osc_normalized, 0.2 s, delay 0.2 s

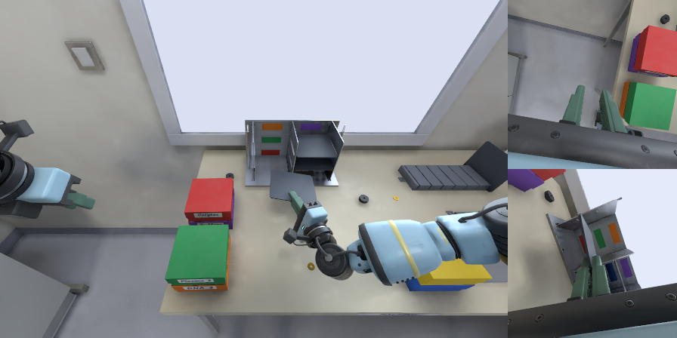R 534 -117 109, 94 32 -6, 10 -12 99, 3. L 394 344 268, 38 0 -93, -2 -100 0, 24. Base. Head 0 44. Camera 154 0 592, 72 0 -70, 0 -100 0

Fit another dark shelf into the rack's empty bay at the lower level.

[0.001, 0.080, -0.053, -0.047, -0.049, 0.048, 1.00, 0.000, 0.000, 0.000, 0.000, 0.000, 0.000, 0.57, 0.000, 0.000, 0.000, 0.000, 0.000]
